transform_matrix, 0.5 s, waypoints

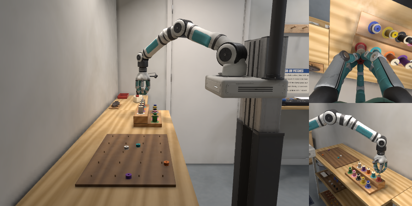R 523 -516 164, 0 1 -100, 61 79 0, 16, tips 0 -16 146, 15 -5 147, 9 13 146, -10 13 147, -15 -5 146. Base. Camera 455 1190 396, -1 -98 -18, -100 1 1
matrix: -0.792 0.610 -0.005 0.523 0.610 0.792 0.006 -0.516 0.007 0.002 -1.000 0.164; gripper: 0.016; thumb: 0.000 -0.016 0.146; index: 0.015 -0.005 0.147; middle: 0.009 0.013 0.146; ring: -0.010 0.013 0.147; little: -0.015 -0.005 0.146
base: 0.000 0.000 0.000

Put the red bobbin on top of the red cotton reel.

matrix: -0.792 0.611 -0.002 0.523 0.611 0.792 0.000 -0.516 0.001 -0.001 -1.000 0.154; gripper: 0.001; thumb: 0.000 -0.009 0.143; index: 0.005 0.000 0.142; middle: 0.005 0.004 0.141; ring: -0.003 0.005 0.141; little: -0.005 -0.003 0.141
